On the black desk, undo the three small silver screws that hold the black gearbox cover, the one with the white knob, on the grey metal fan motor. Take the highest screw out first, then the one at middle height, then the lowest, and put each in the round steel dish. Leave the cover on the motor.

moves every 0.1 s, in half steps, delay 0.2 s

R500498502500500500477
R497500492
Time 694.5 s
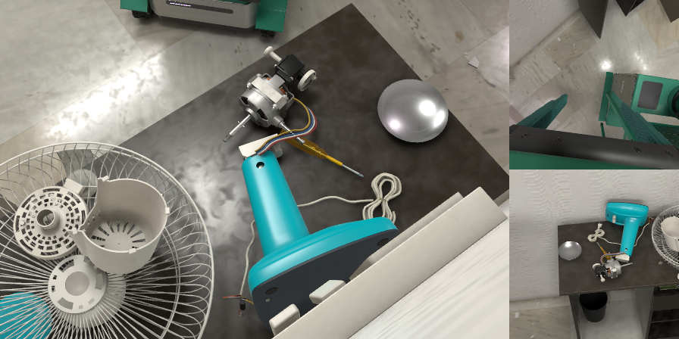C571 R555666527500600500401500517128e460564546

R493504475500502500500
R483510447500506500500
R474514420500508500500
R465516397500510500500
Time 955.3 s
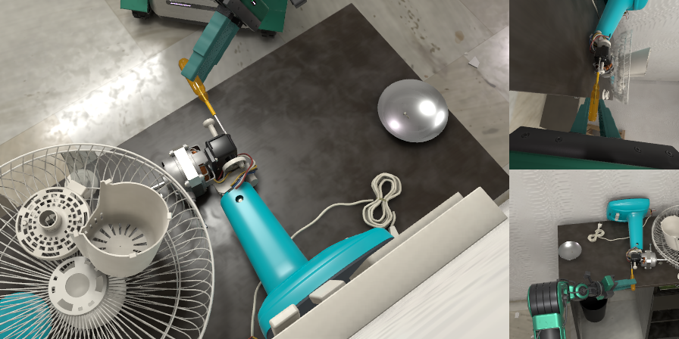C571 R468713366445533423471406480020e498612477

R506494499489498521500e547580496
hold
R504494497500496502500
hold
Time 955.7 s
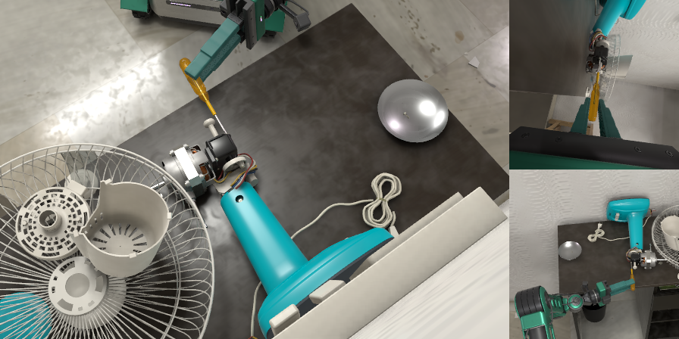C571 R468713366440505420497400495020e515634477

R504496499
R500496502e503522492
R497496508500498498500e504512497
R497498510508498483500e478468497
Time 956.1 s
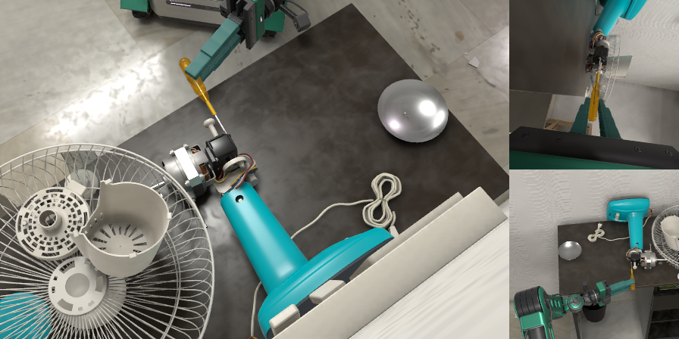C571 R468713366440505420498400495020e515634477

R497498510519500466500
R495498507529502451500
R499500506536502442500
R501500504539502433500
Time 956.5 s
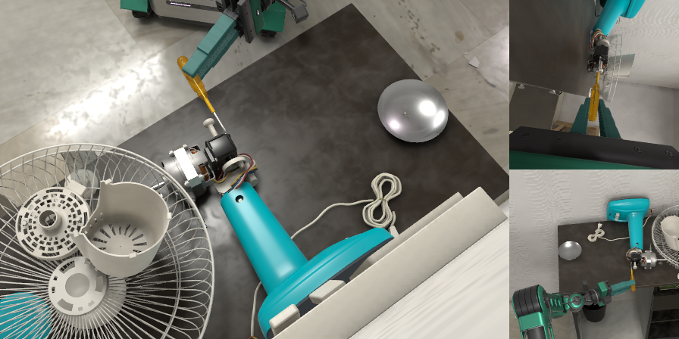C571 R468713367442516420487401489020e511624479

R506502503544502423500
R504500503547500419500
R506496503545500421500
R506494503542500423500
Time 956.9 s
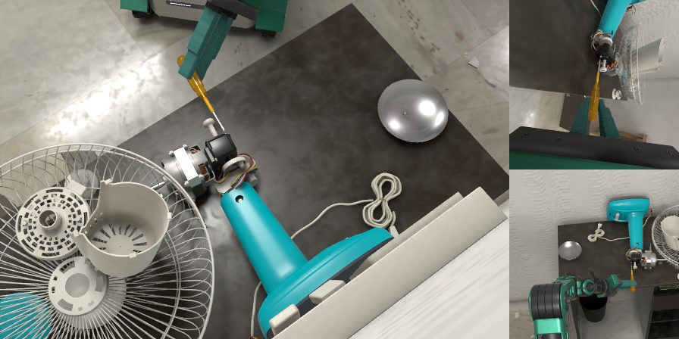C571 R467714367463567435439430463020e474591483

R503496504540500427500
R501498504539500431500
R501498504539500433500
R498500502539500431500
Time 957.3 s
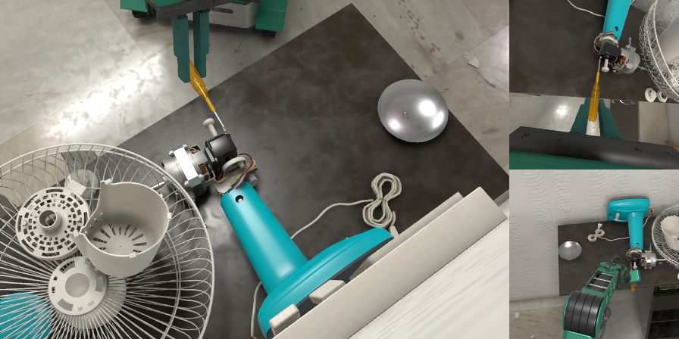C571 R469714368506591459415484451020e446587480

R497498504537500430500
R497500504537502432500
R499498504535502436500
R498502502534502440500
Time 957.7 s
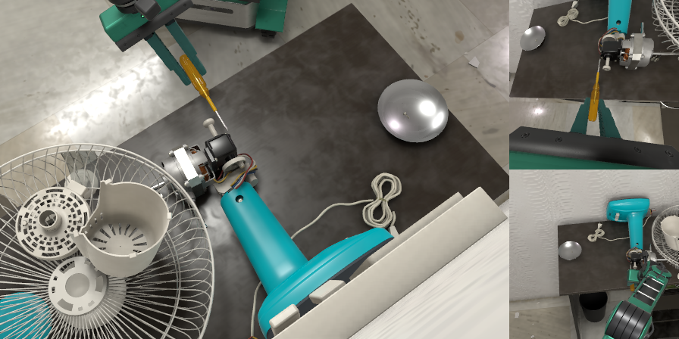C571 R469713368549586485420538454020e417602467

R498500502532502442500
R499500504529502445500
R497500504529502447500
R499500504529502447500
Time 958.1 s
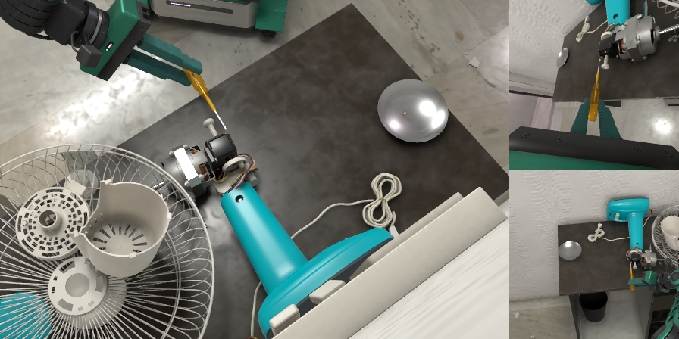C571 R470713368580560501443576469020e390632457

R500500502529502445500
R501500504529502447500
R501504504529502449500
R501500504526502453500
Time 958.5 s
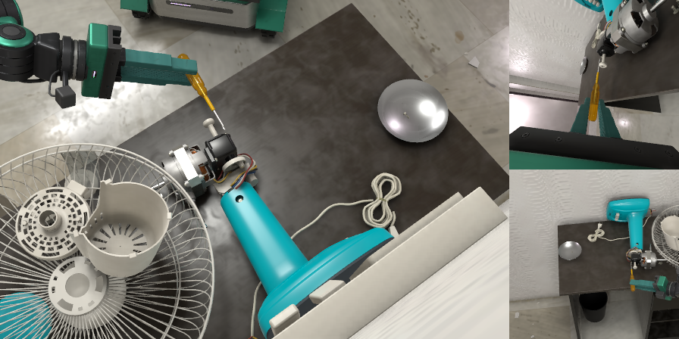C571 R470712368595531509471594485020e379660454

R501502504518502468500
R502502502508500485500
R506498501
R506500501
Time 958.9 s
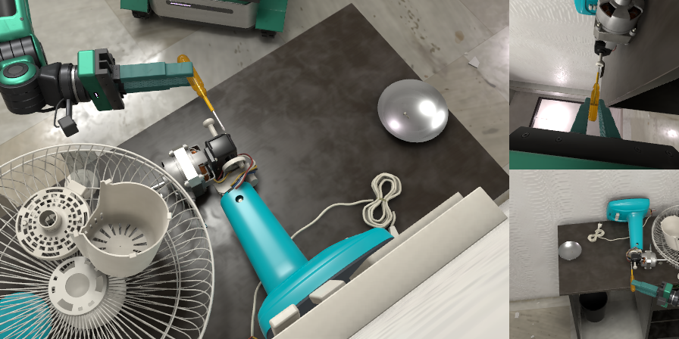C571 R469712368599498511502600503020e377692456

hold
hold
hold
R502496502
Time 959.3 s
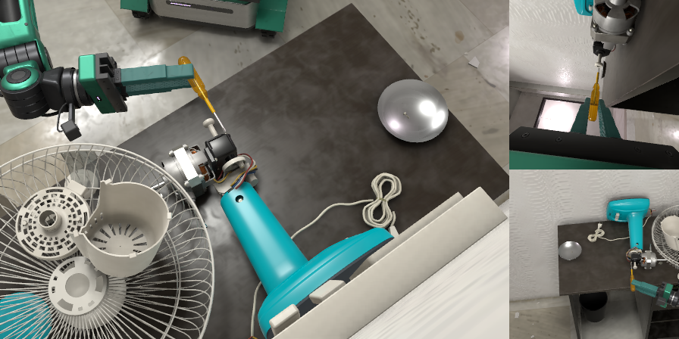C571 R470713368599497511502600503020e378694455

R500496502
R500496502
R502496502
R504496503
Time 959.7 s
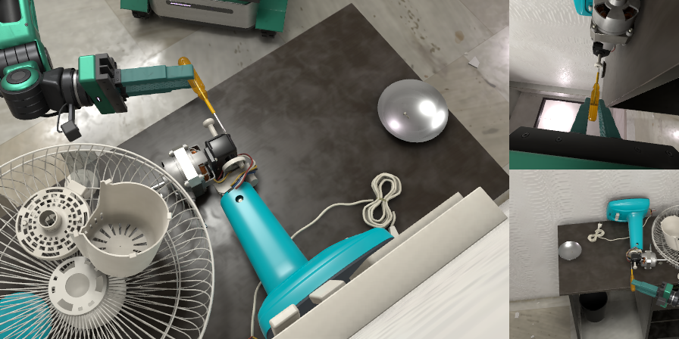C571 R470713368599497511502600503020e378694455

R504496501
R504494499
R506496499
hold
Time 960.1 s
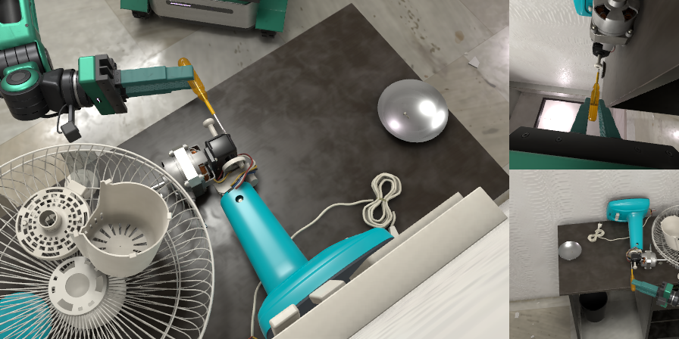C571 R470713367599497511502600503020e379694455

R506496501
hold
hold
R506496499492500513500
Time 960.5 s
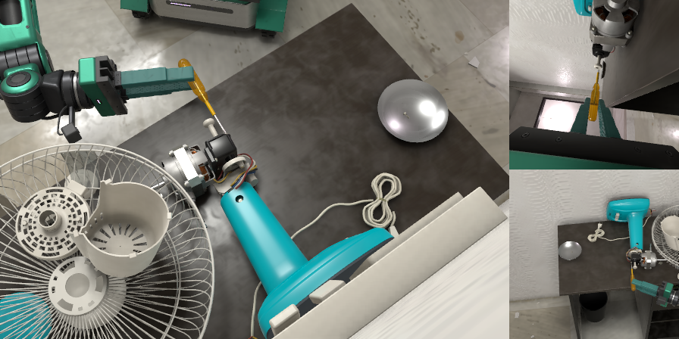C571 R470713367599497512502600503020e379695454

R506496499484500526500
R506496499477500539500
R506496499471500549500
R506496499469500550500
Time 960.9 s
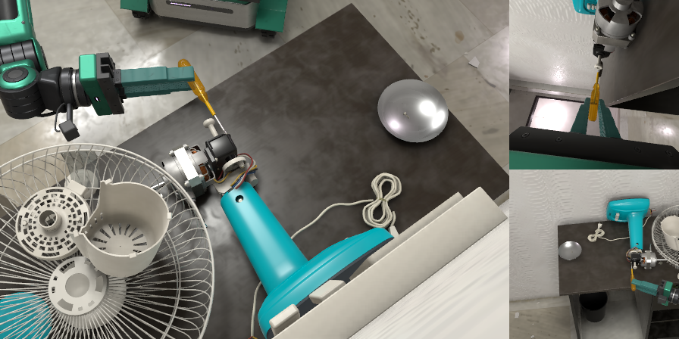C571 R470713367599507512494600499020e379687454

R504496497469500550500
R504498497467498552500
R504496497469498552500
R504496497469498552500
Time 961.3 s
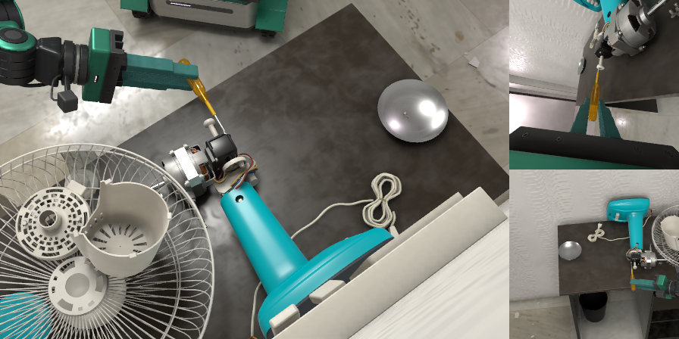C571 R470713367590542508460589479020e384651454

R504498497464498556500
R504498497462498560500
R505496495462498562500
R503494494461496563500
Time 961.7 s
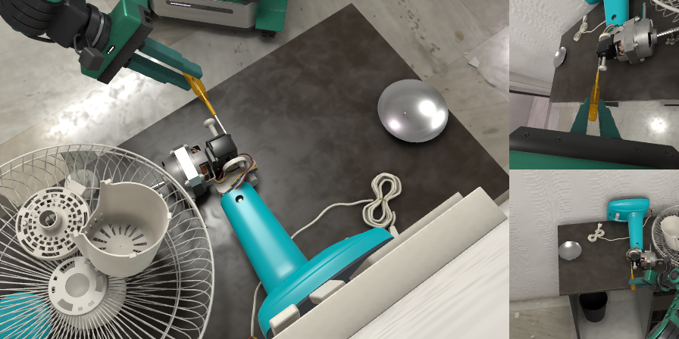C571 R470714367564576493428557460020e413608463

R501496494461496563500
R501494494461496565500
R501494494461496563500
R503494494462496562500
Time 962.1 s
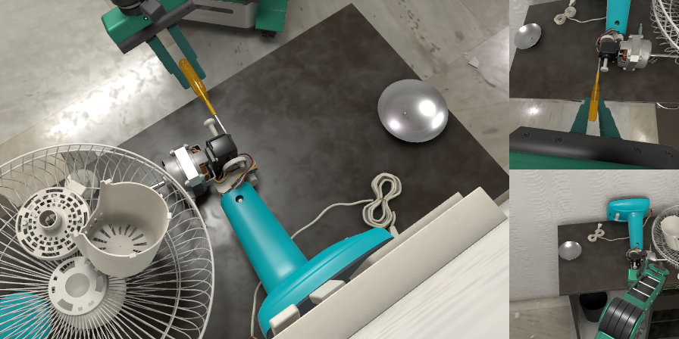C571 R469714367525592471413508450020e445589477

R503494494462494562500
R501494494463494564500
R503494496461494563500e636558492
R503494496461496563500e641578484
